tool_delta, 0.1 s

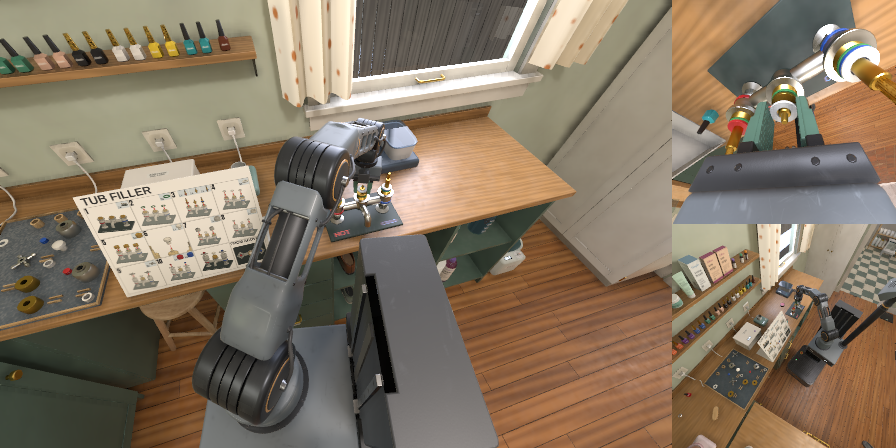R 83 595 615, 0 100 0, 99 0 -12, 30. Base. Head -95 52. Camera 739, 0 79 62, 100 0 0

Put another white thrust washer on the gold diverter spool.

R500500503500500500497 B500500500 E501500
